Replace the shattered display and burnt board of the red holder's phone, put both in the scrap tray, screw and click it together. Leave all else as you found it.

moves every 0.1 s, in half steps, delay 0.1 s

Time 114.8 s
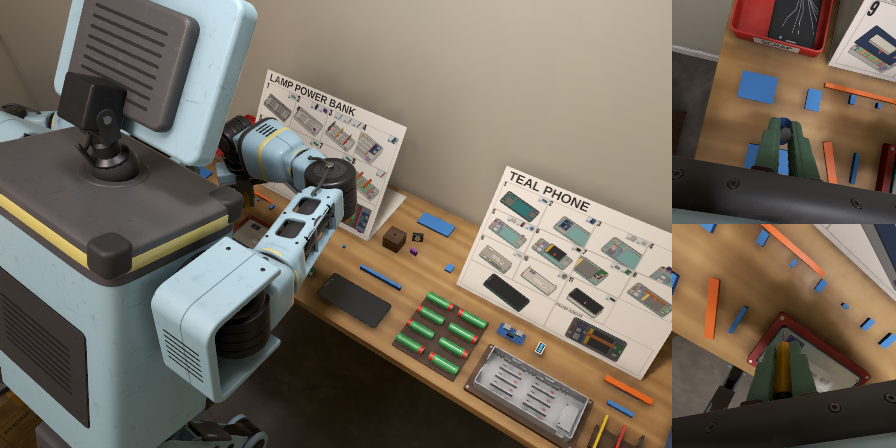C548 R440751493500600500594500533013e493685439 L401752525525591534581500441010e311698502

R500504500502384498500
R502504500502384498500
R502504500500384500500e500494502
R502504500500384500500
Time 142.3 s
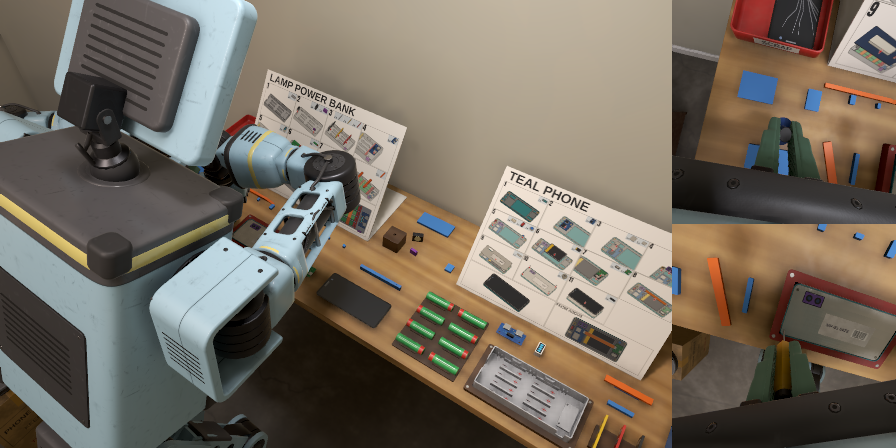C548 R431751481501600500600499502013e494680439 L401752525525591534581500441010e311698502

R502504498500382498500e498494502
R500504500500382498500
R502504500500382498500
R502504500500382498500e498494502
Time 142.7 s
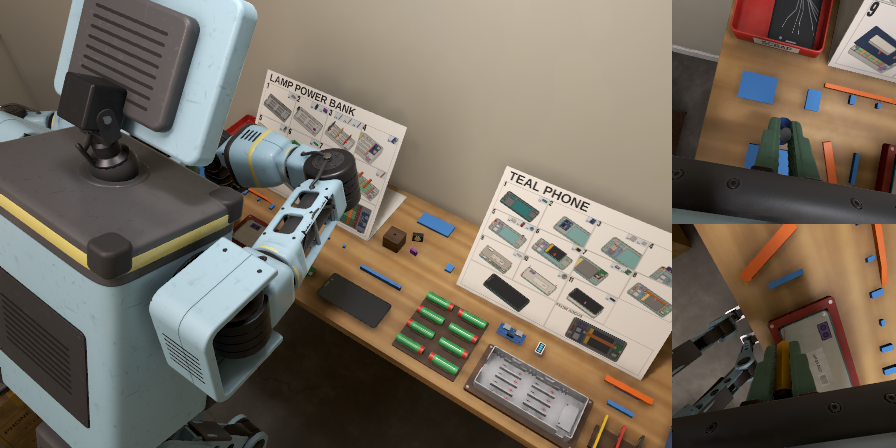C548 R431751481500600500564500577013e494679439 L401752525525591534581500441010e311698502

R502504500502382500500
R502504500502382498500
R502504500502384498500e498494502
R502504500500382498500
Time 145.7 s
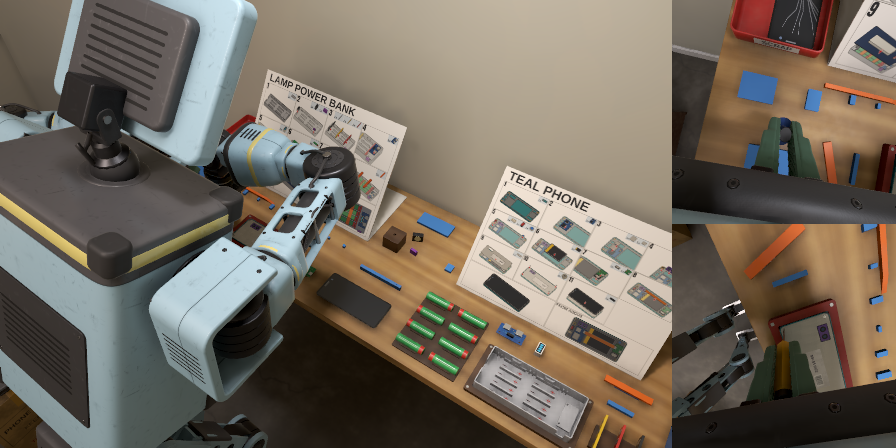C548 R431750481501600500581500559013e494678439 L401752525525591534581500441010e311698502

R500500500498616500500e500504500
R500500500498616500500
R498500500498614502500
R498500500500614502500e500502500
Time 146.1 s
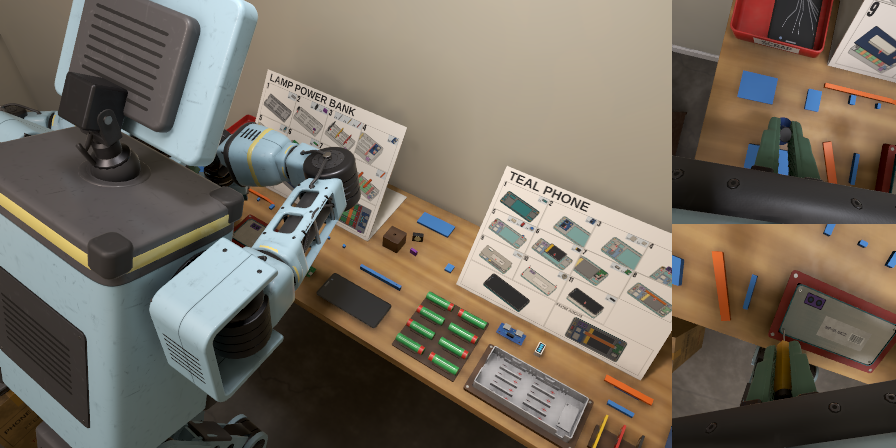C548 R431750481501600499598499478013e494680439 L401752525525591534581500441010e311698502

R500500500500616500500
R500500500498616500500
R500500500498616500500e500506500
R500500500498608500500
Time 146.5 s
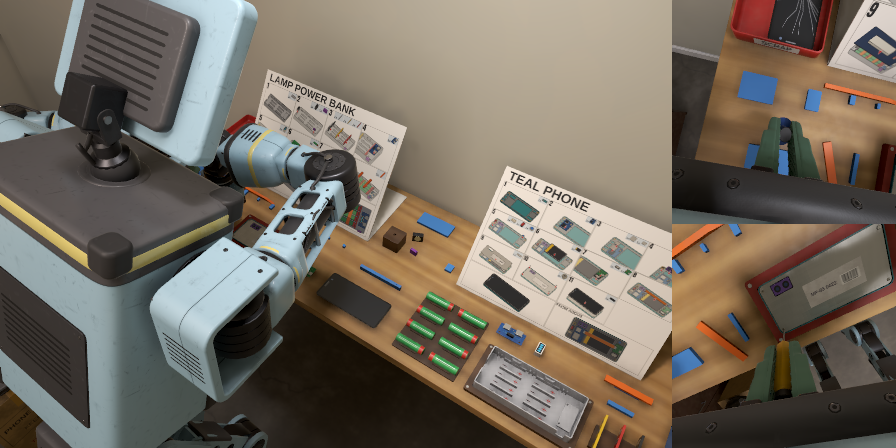C548 R431750481500600499547499412013e494681439 L401752525525591534581500441010e311698502

R500504500500566500500
R500508500500516500500
R500506500502456500500
R500506500500410500500e498492502
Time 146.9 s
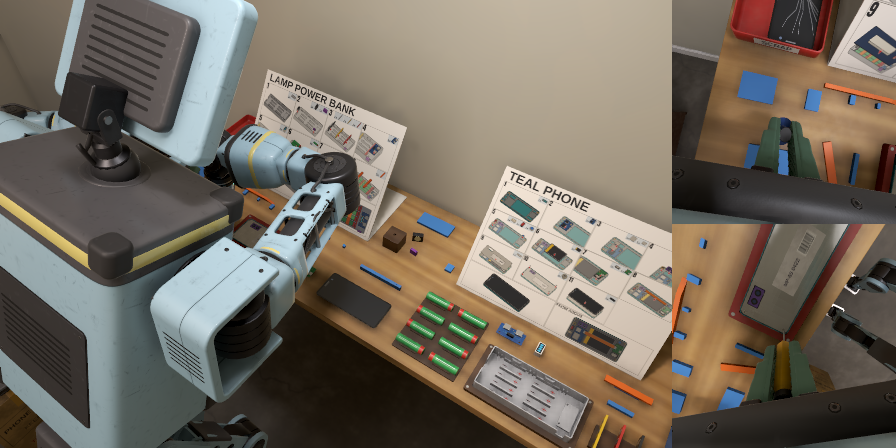C548 R431751481501600500514500401013e494682439 L401752525525590534581500441010e311698502

R500504500500388500500
R500504498502382500500
R500504498502382500500e500494500
R500504498500382500500
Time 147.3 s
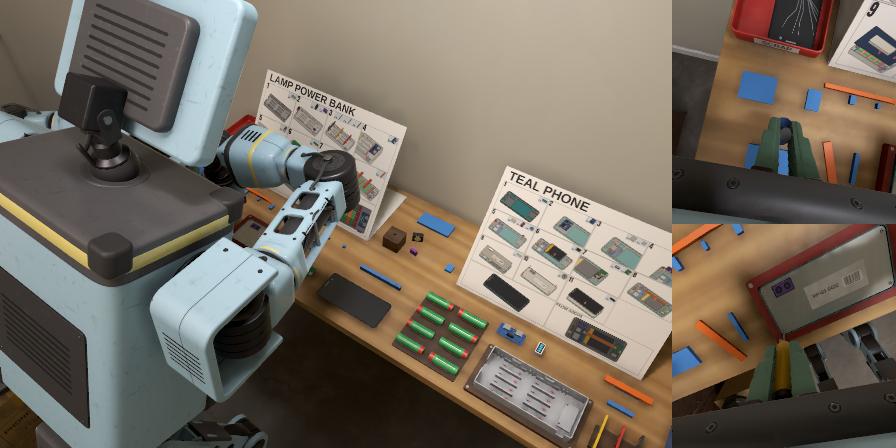C548 R431751481500600500581500442013e494680439 L401752525525591534581500441010e311698502

R500504500500384498500
R500504500500384498500e498496502
R502504500500384500500
R502504498500382500500
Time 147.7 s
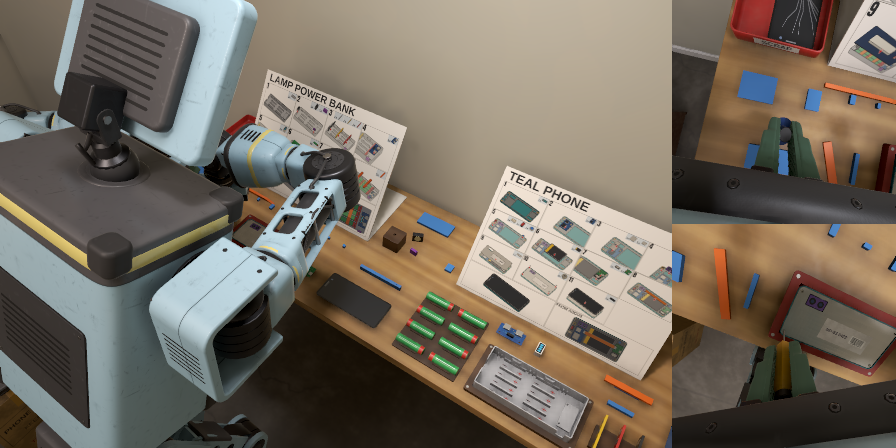C548 R431751481501600500599499513013e494679439 L401752525525591534581500441010e311698502

R502504498502382500500e500494500
R502504500502384498500
R502504500500384498500
R500504500500382498500e496496501
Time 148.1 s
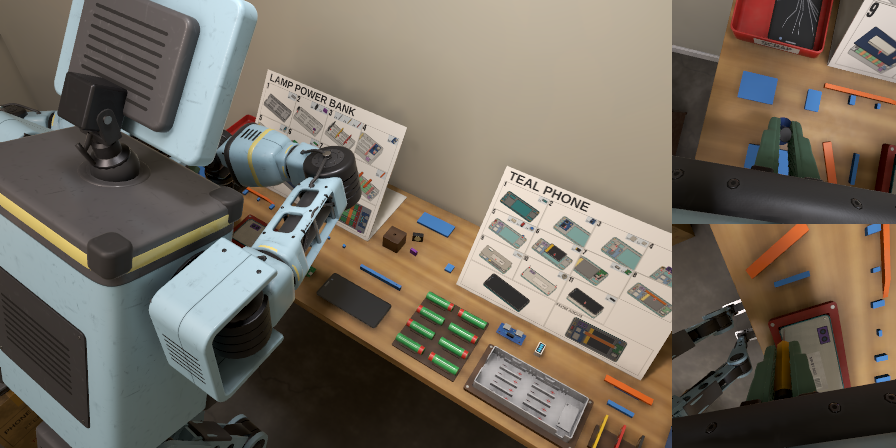C548 R431751481500600500546500589013e494678439 L401752525525590534581500442010e311698502

R502504500502384498500
R502504500502384500500
R502504500502382500500e498498502
R500504500502382498500
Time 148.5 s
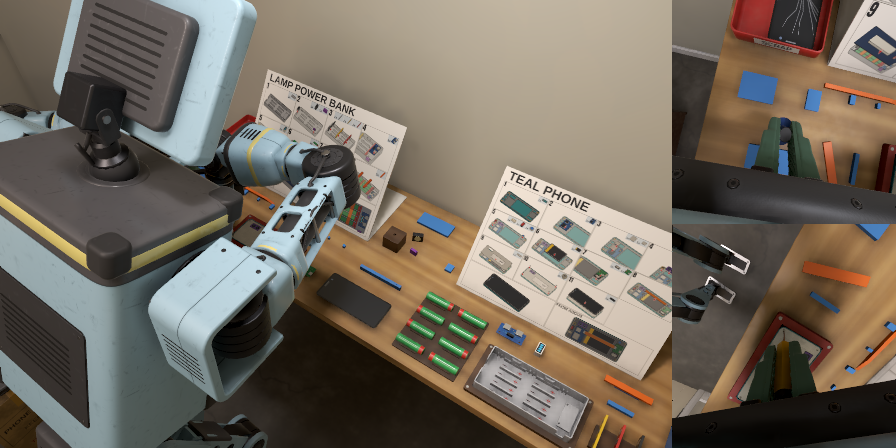C548 R431751481500600500463500593013e494677439 L401752525525591534581500441010e311698502

R500504502502384498500
R500504502502384498500e498498502
R500504502502384500500
R500504500502390500500
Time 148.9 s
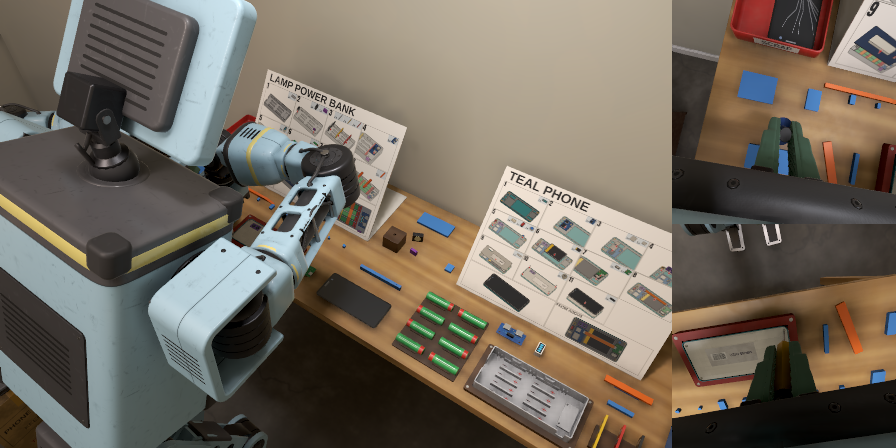C548 R431751481500600499410501543013e493677440 L401752525525591534581500441010e311698502

R500504500502430500500
R500504500500474500500
R500504502500494500500
hold
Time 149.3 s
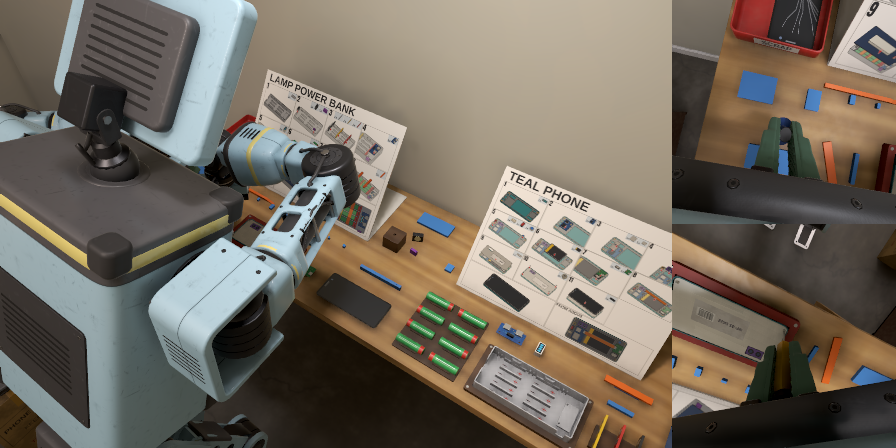C548 R431751481500600499400500492013e493677440 L401752525525591534581500441010e311698502

hold
R500498500
R500494500500508500500e500490502
R500494500500548500500e500490502
R500498500500590500500
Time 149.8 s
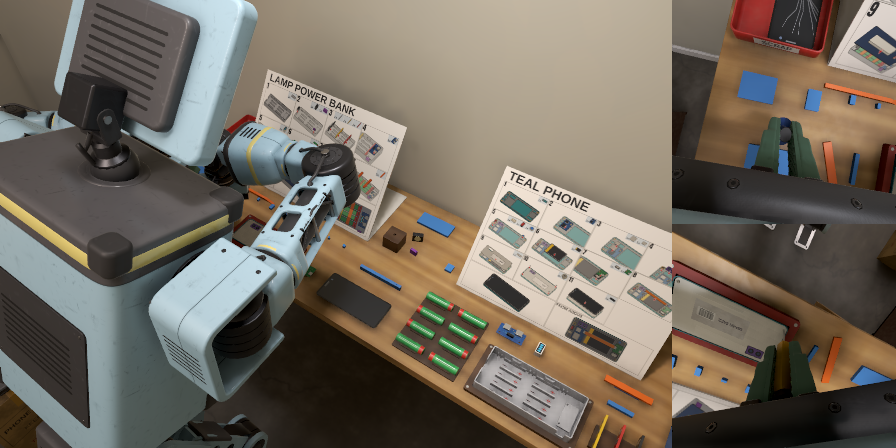C548 R431750481500600499400500499013e494676440 L401752525525591534581500441010e311698502

R500500500500610500500
R500500500498614500500e498500500
R500500500498616500500
R500500500498614500500e500498500
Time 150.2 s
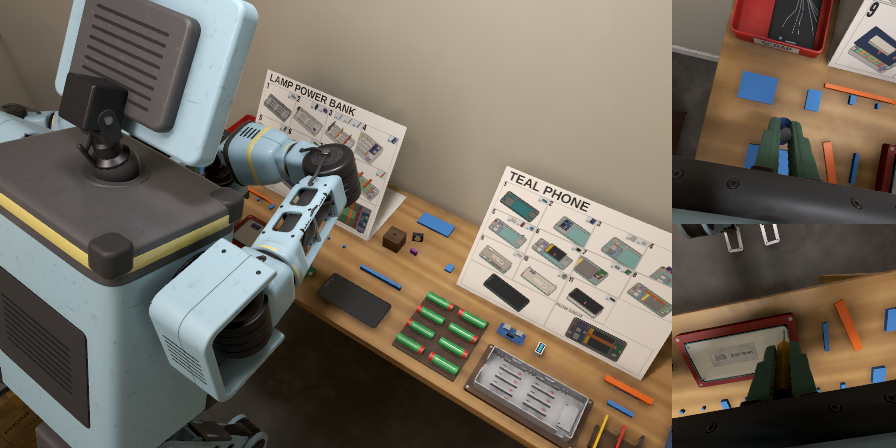C548 R431750481501600500430501571013e494676440 L401752526525590534581500442010e311698502

R500500498498616500500
R500498500498616500500
R500500500500616500500e500500498
R500500498500616500500
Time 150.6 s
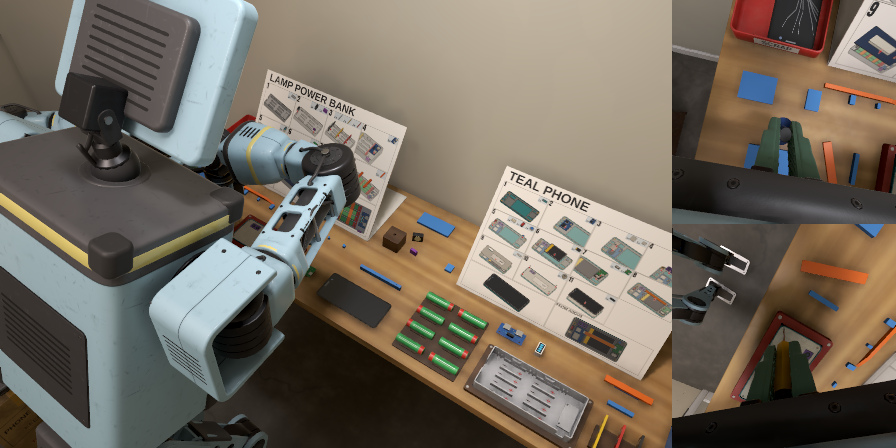C548 R431750481501600499508500600013e494677440 L401752525525591534581500441010e311698502

R500500498498614502500e502498500
R500502498498616502500
R500500500498614500500
R500498500498614500500e498502500
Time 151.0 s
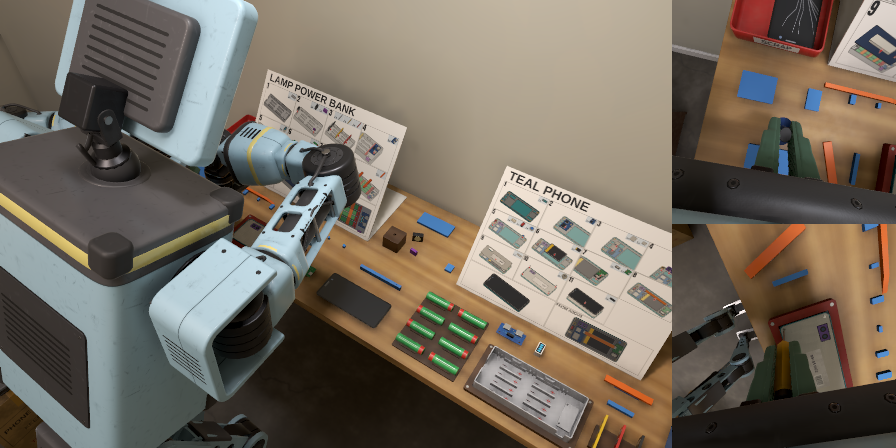C548 R431750481501600500581500559013e494677440 L401752525525591534581500441010e311698502

R500500500498616500500
R500500500500616500500
R498502500500614500500e500502500
R498500500500614500500
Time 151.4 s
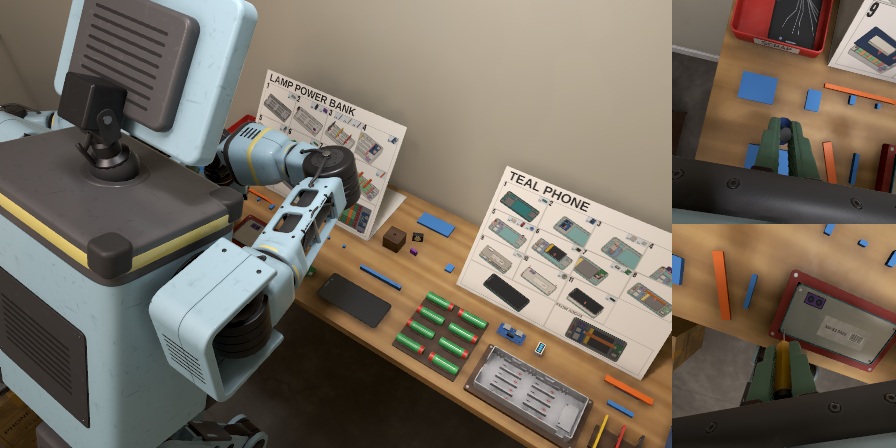C548 R431750481501600500597499478013e494678439 L401752525525591534581500441010e311698502

R500500502498614500500
R500500500498616502500e500504500
R500500500500616502500
R500500500500608500500
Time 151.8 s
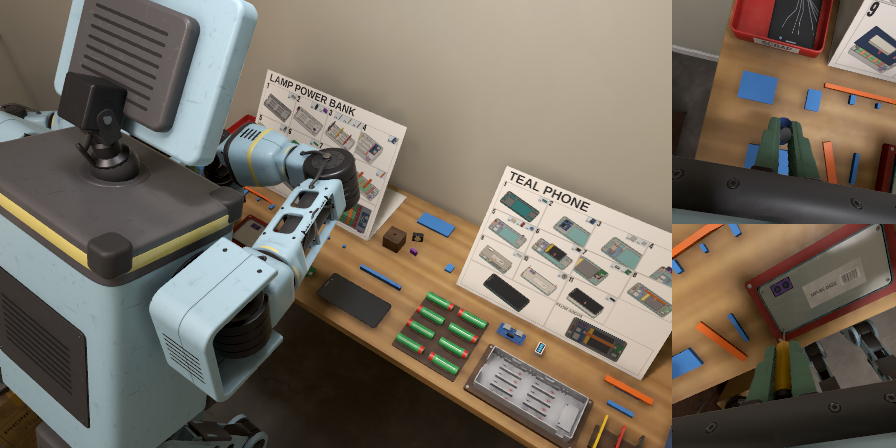C548 R431750481501600499547499412013e494679439 L401752525525591534581500441010e311698502

R500504500500568500500
R500508502500518500500
R500506500500456500500e498494502
R500504500500410500500
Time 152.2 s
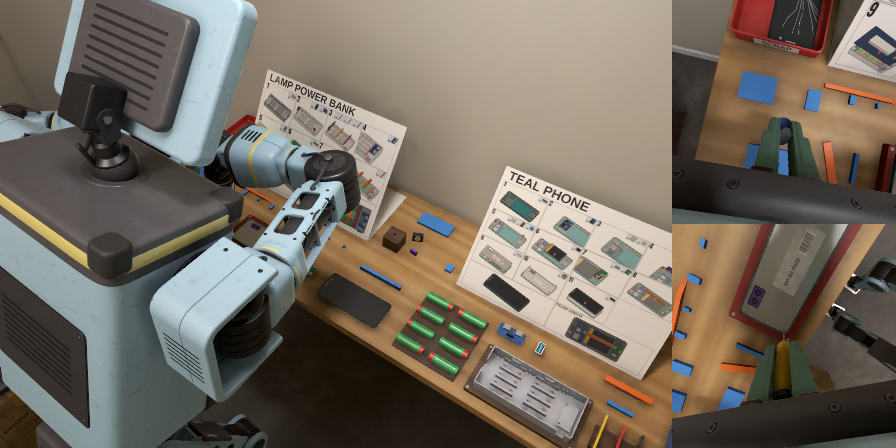C548 R431751481501600500510500401013e494680439 L401752525525590534581500441010e311698502

R498504498502388500500
R500504498502384500500e498496502
R500504498500384500500
R500504498500384500500
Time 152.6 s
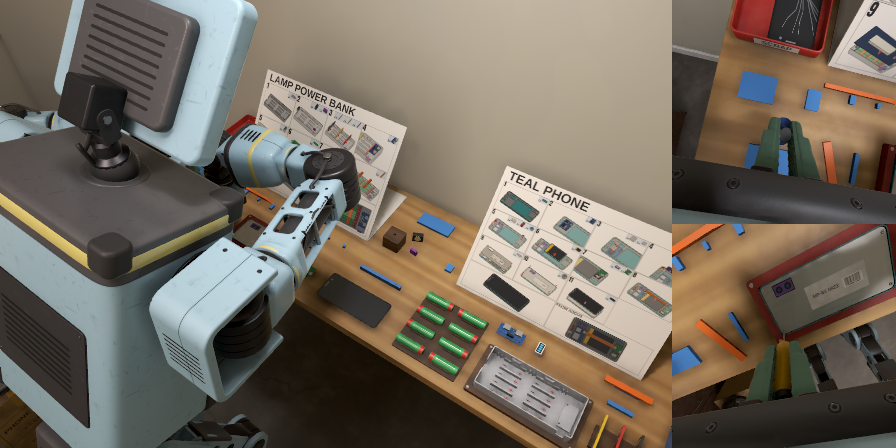C548 R431751481501600500575500434013e494679439 L401752525525591534581500441010e311698502

R500504498500384498500e498496502
R500504498500384498500
R500504500500384500500
R502504500500382500500e500498500
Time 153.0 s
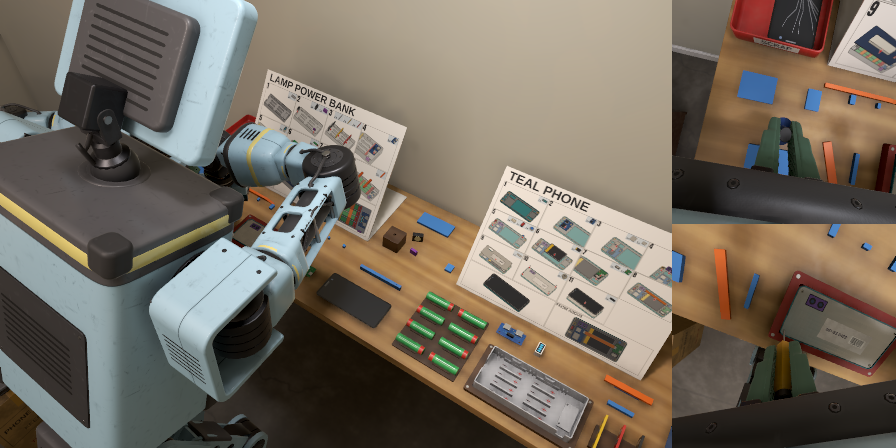C548 R431751481501600500599499513013e494678440 L401752525525591534581500441010e311698502

R502504500500384500500
R502504500502384498500
R502504500502384498500e498496502
R502504500500384498500
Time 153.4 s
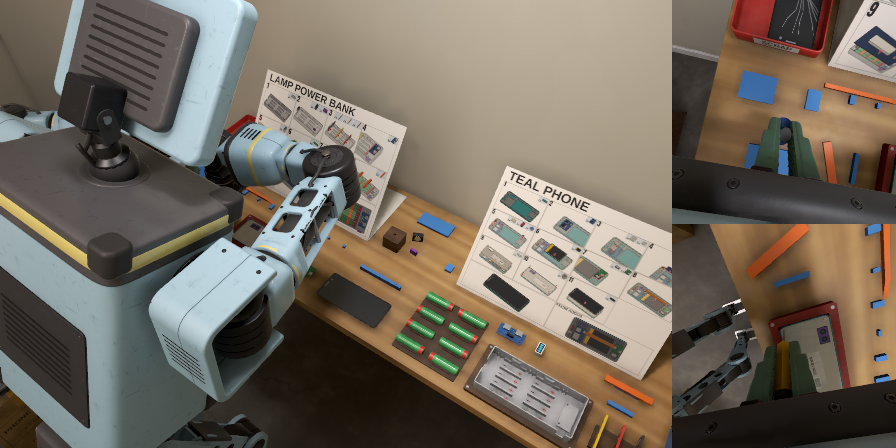C548 R431751481500600500545500589013e494677440 L401752525525591534581500441010e311698502

R502504500500384498500
R502504500502384498500e498496500
R502504500502384500500
R500504500502384498500
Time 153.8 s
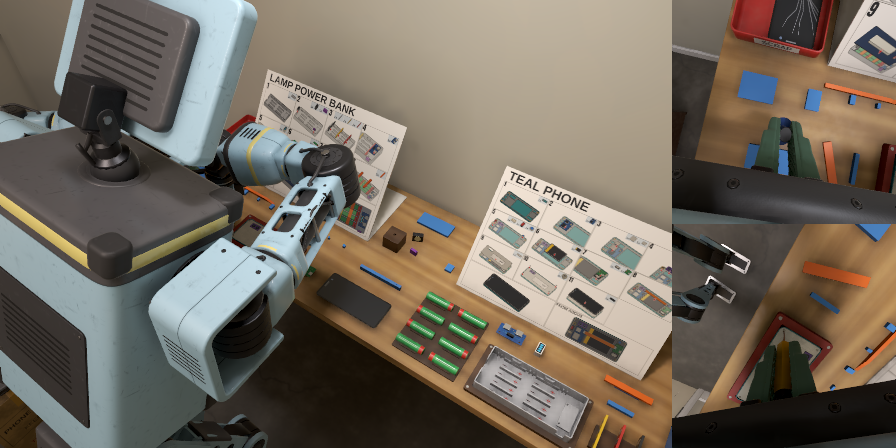C548 R431751481500600500463500593013e494677440 L401752525525590535581500442010e311697502

R500504500502384498500e498498502
R500504500502384498500
R500504500500382500500
R500504502500390500500e498498502
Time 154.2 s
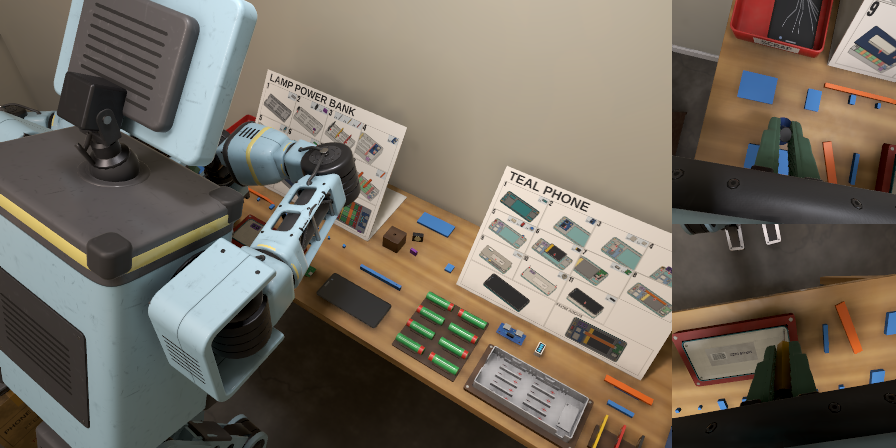C548 R431751481501600500410501543013e493676440 L401752525525591534581500441010e311698502

R500504500500432500500
R500504500502474500500
hold
R500504500500500500500
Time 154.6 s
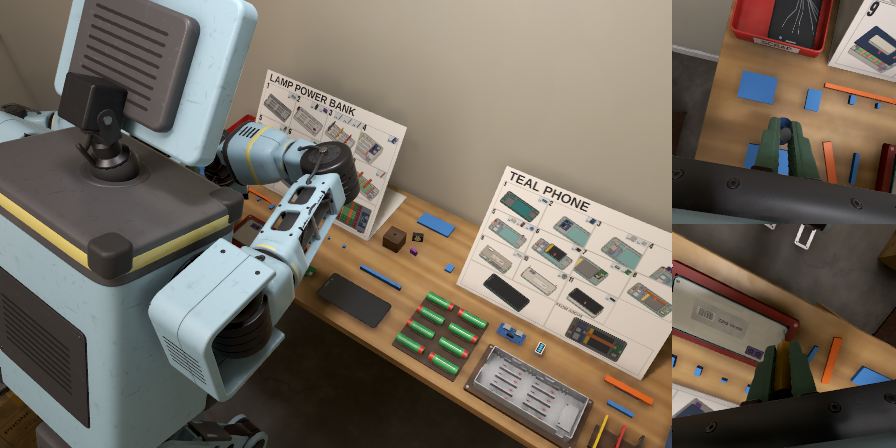C548 R431751481500600500400500491013e493676440 L401752525525591534581500441010e311698502

hold
R500498500
R500494500500508500500
R500494500500548500500
R500498500500590500500
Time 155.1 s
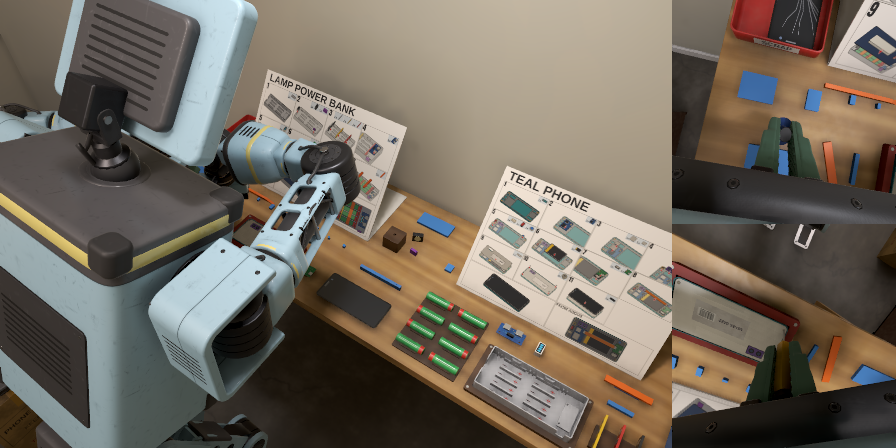C548 R431750481500600500400500506013e494676440 L401752525525591534581500441010e311698502

R500500500498612500500e498500500
R502500500498616500500
R500500500498616500500e500496500
R500502498498614500500
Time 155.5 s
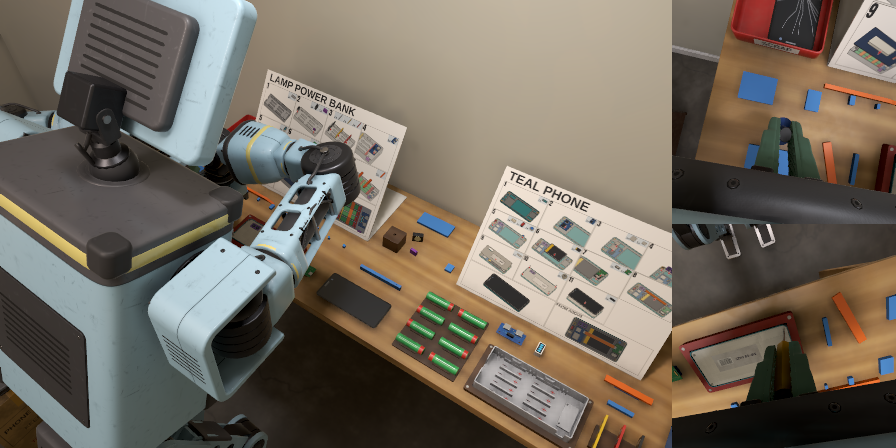C548 R431750481501600499438501579013e493676440 L401752525525591534581500441010e311698502

R500498500498614500500
R500498500500616500500e500500500
R500500500500616500500
R500500500498616500500e500498500
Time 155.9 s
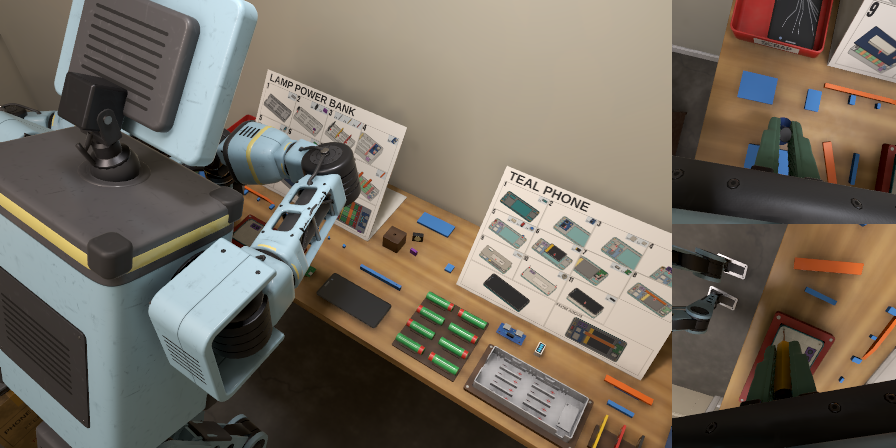C548 R431750481501600500508500600013e494676440 L401752525525591534581500441010e311698502

R500500498498614502500
R498500500500614500500
R498500500498616500500e500500500
R500500500498616502500
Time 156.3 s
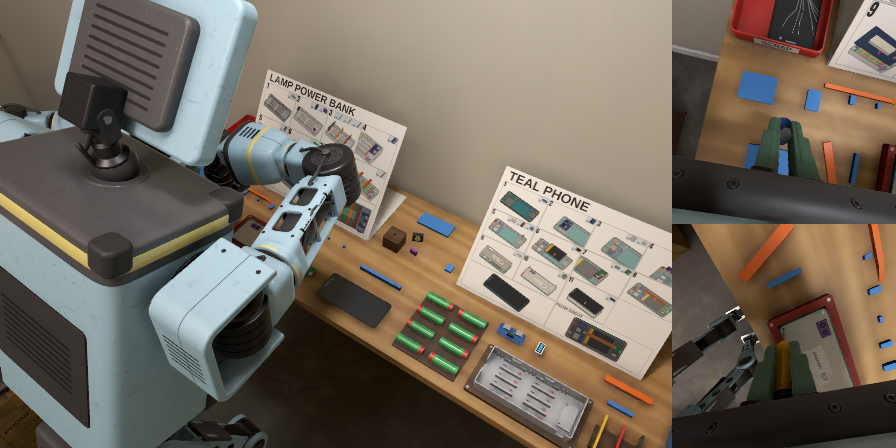C548 R431750481501600500580499559013e494677440 L401752525525591534581500441010e311698502

R500500500500616500500
R500500500500614500500e500500500
R498500500498614500500
R498500500498616502500e500500500
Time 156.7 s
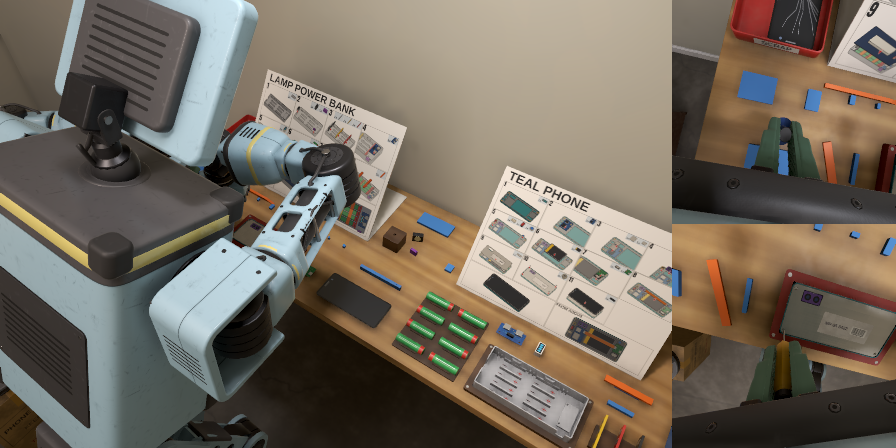C548 R431750481501600500595499468013e494677440 L401752525525590534581500441010e311698502

R498500500500614502500
R502500500500616500500
R500500500498616500500e498502500
R500502500498608500500
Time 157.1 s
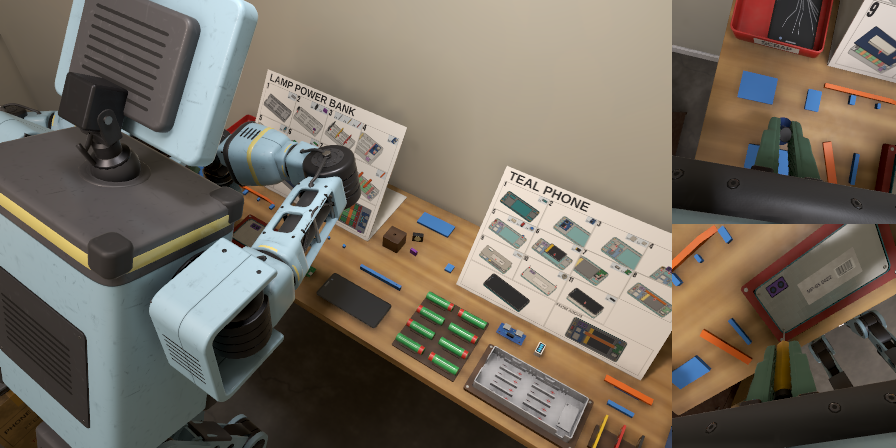C548 R431750481501600500547500412013e494678440 L401752525525591534581500441010e311698502

R500504500500568500500
R500508500500516500500
R500506500500456500500
R500504500500410500500e500496502
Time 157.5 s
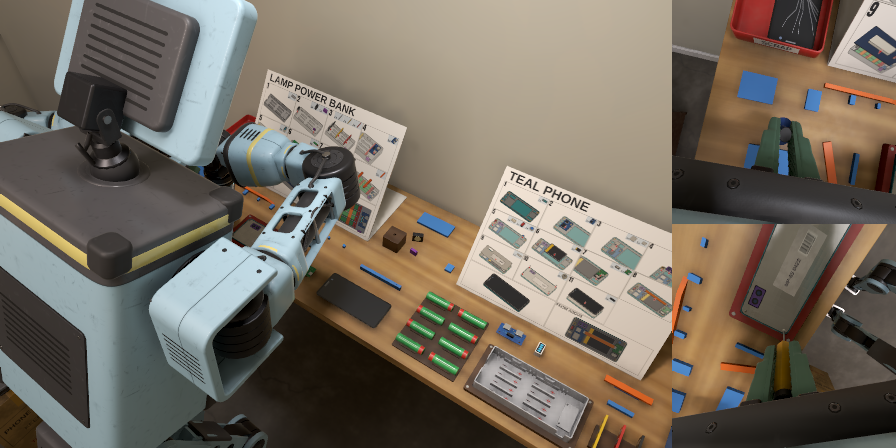C548 R431751481501600500522499402013e494679440 L401752525525591534581500441010e311698502

R500504498502388500500
R500504498502382500500
R500504498500382500500e498496500
R500504500500382500500
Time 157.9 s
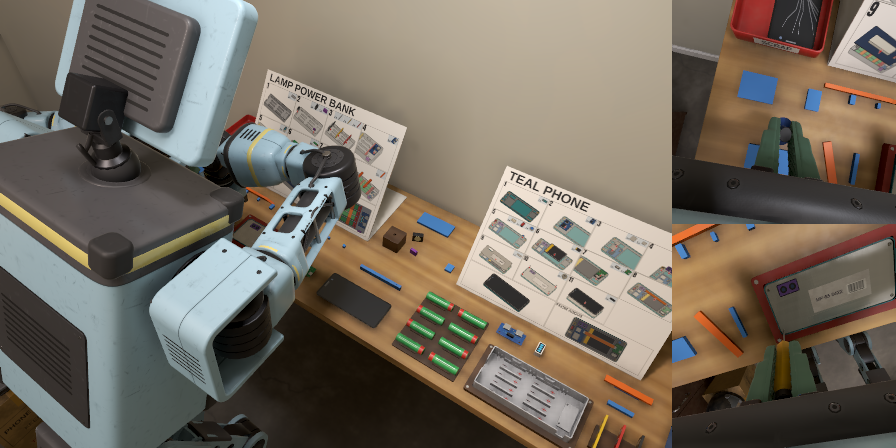C548 R431751481500600500587500451013e494678440 L401752525525591534581500442010e311698502

R500504500500382498500
R500504500500384498500e498496502
R502504498500384500500
R502504498502384500500
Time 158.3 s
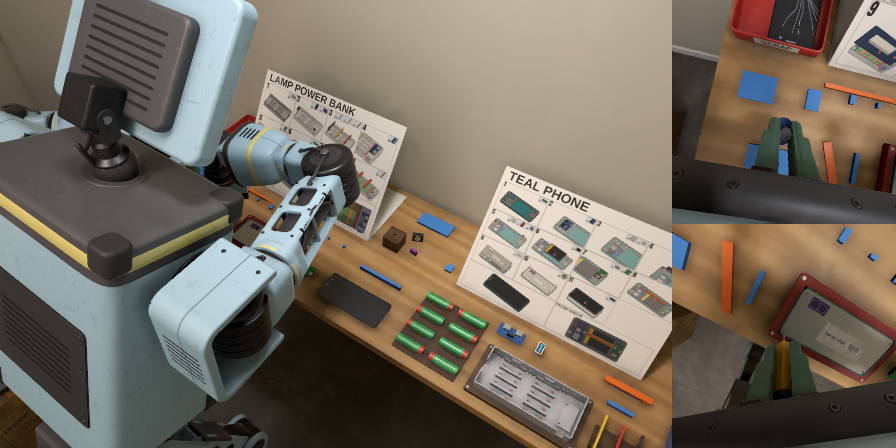C548 R431751481500600500594500533013e494677440 L401752525525591534581500441010e311698502

R502504500502382500500e500496500
R502504500500384498500
R502504500500382498500
R502504500502382498500e498498502
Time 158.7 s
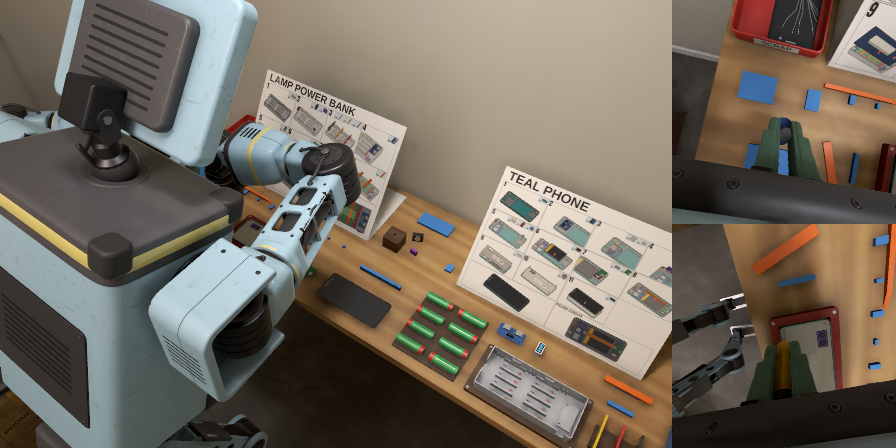C548 R431751481500600500546500589013e494676440 L401752525525590534581500442010e311698502

R502504500502384498500
R502504500502382498500
R502504500502382498500e496498501
R502504502500384498500
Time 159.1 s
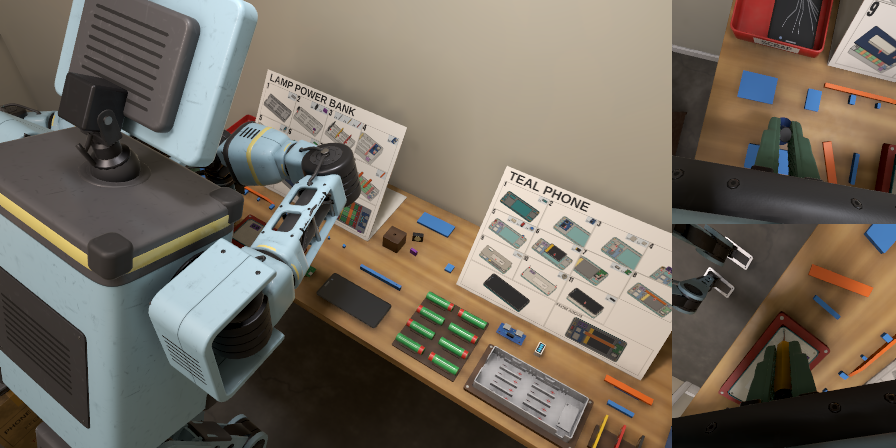C548 R431751481500600500453500588013e494676440 L401752525525590534581500442010e311698502

R500504502502384498500
R500504500502384500500e498498502
R500504500502382500500
R500504500502390500500
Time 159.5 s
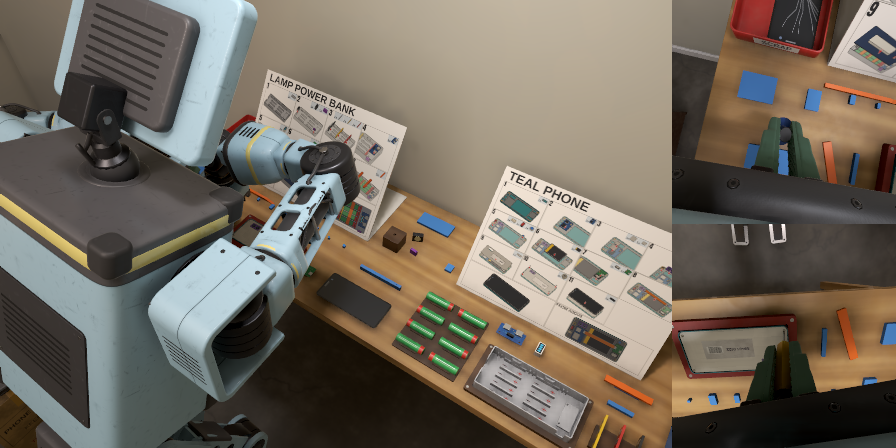C548 R431751481500600499403501523013e493676440 L401752525525591534581500441010e311698502

R500504500502430500500
hold
R500504500500494500500
hold
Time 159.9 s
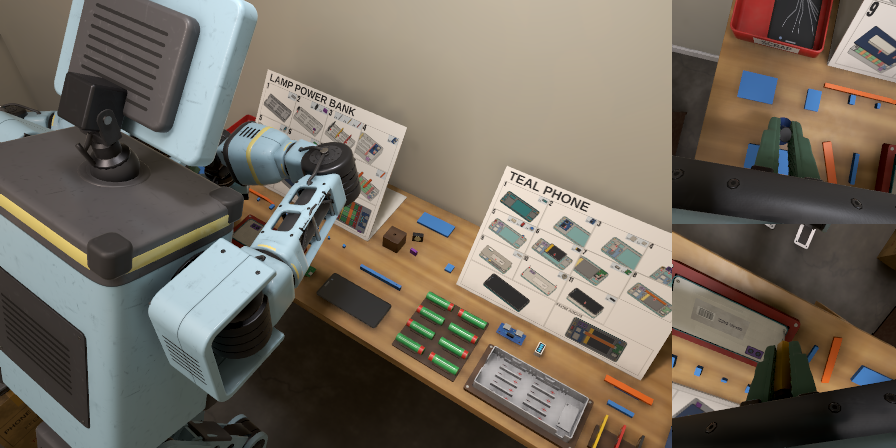C548 R431751481500600500400500492013e494676440 L401752525525591534581500441010e311698502

hold
R500498500
R500494500500508500500
R500494500500548500500e498492502
R500498500498590500500
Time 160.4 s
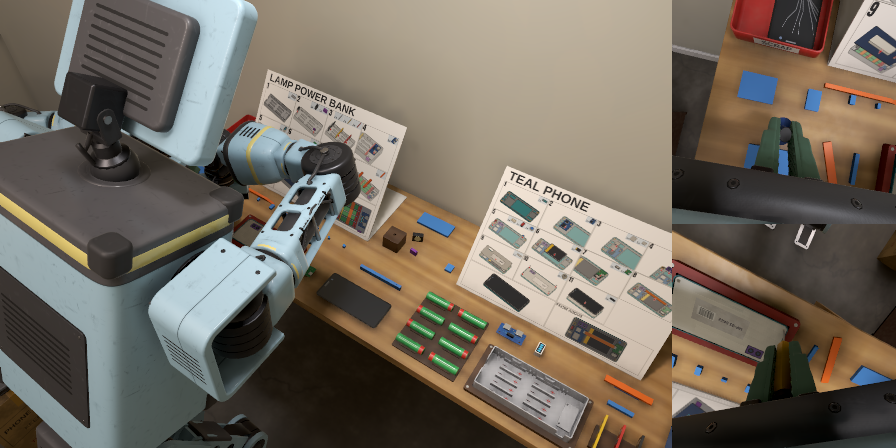C548 R431750481500600500400500498013e494675440 L401752525525591534581500441010e311698502

R500500500498610500500e498498502
R500500500498616500500
R500500500498616500500
R500500498498614500500e500498500
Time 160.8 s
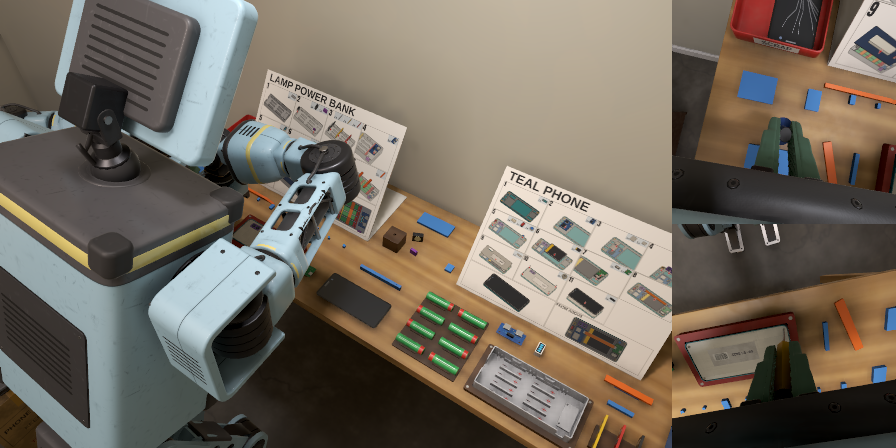C548 R431750481501600499423501564013e493675440 L401752525525591534581500441010e311698502

R500500500500614500500
R500500500500614500500
R500500498498614500500e500500500
R500500498498616500500
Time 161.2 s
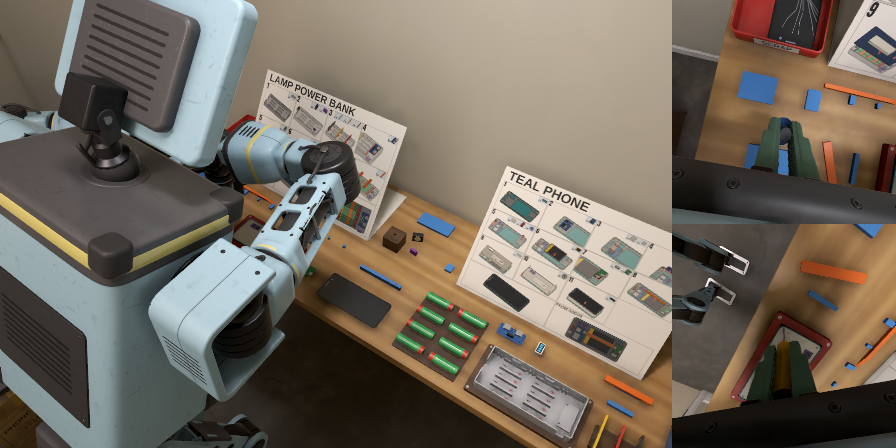C548 R431750481501600500508500600013e494676440 L401752525525591534581500441010e311698502

R500500500498616500500e500498500
R500500500498616502500
R500500500500616500500e500498500
R498500500500616500500
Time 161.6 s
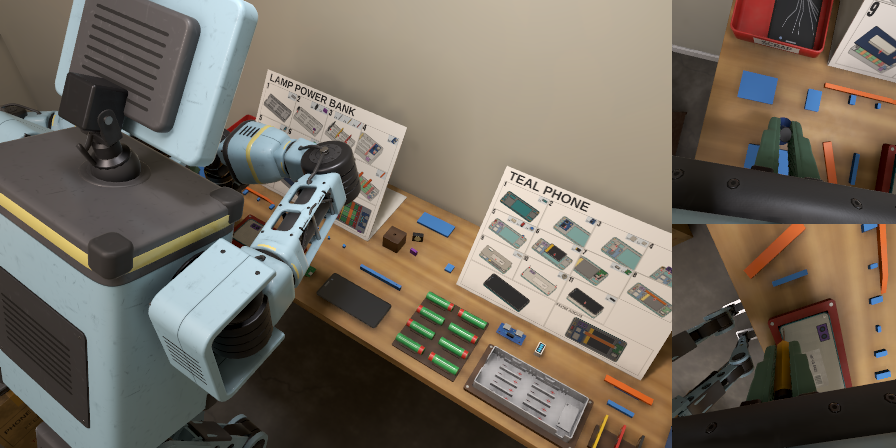C548 R431750481500600499581500559013e494676440 L401752525525591534581500441010e311698502

R498500500498614500500
R500500500498616502500e500500500
R500500500500616500500
R500498500500614500500
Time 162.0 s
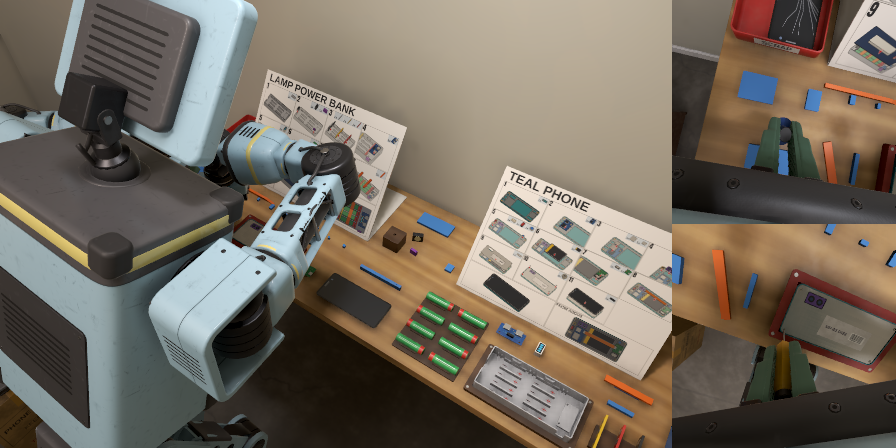C548 R431750481501600499599499488013e494676440 L401752525525591534581500441010e311698502

R498500500498616502500e500502500
R500500502498616502500
R500500502498614500500
R500502500500608500500e500500500
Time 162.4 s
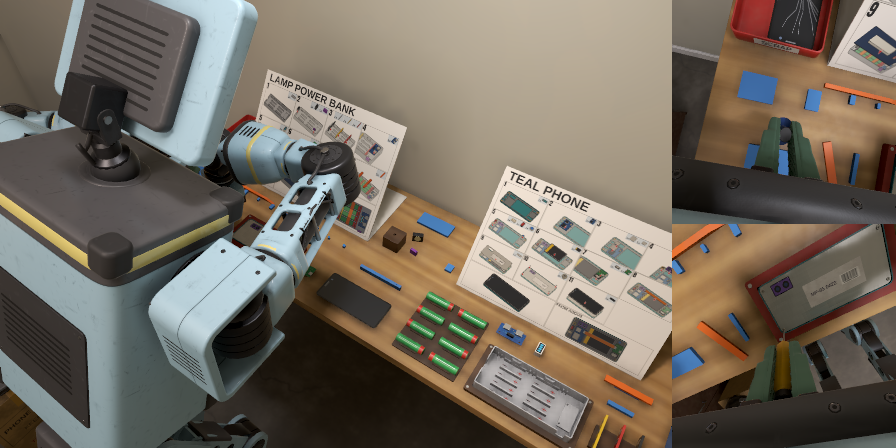C548 R431750481500600499547499412013e494677440 L401752525525590534581500441010e311698502

R500504500500568500500
R500506500500518500500
R500506500500456500500
R498504500502410500500
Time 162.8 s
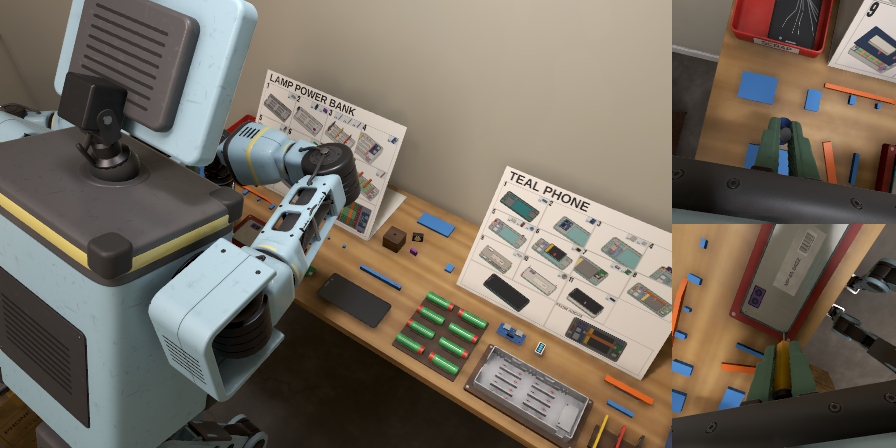C548 R431751481501600500514500401013e493677440 L401752525525591534581500441010e311698502

R498504498502388500500e500498500
R500504498500384500500
R500504498500382500500
R500504498500382500500e500498500
